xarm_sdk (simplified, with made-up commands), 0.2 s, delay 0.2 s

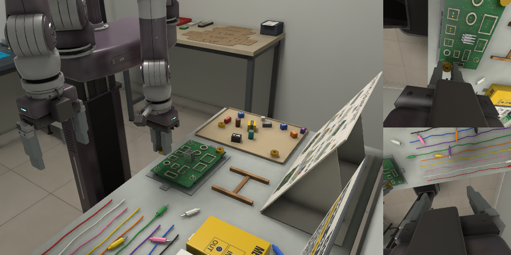R 298 -428 243, 0 1 -100, 0 -100 -1, 94. L 307 -137 88, 1 1 -100, 100 -4 0, 24. Base. Camera 833 -740 606, -50 71 -50, 82 57 -2
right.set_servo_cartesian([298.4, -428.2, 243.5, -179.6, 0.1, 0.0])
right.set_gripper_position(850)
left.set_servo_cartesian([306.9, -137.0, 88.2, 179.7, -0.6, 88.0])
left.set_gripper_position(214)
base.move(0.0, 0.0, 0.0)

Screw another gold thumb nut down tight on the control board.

right.set_servo_cartesian([299.0, -427.7, 243.4, -179.6, 0.1, 0.0])
left.set_servo_cartesian([296.3, -155.2, 68.2, 180.2, 0.0, 89.4])
left.set_gripper_position(2)
base.move(-0.1, 0.0, 0.0)
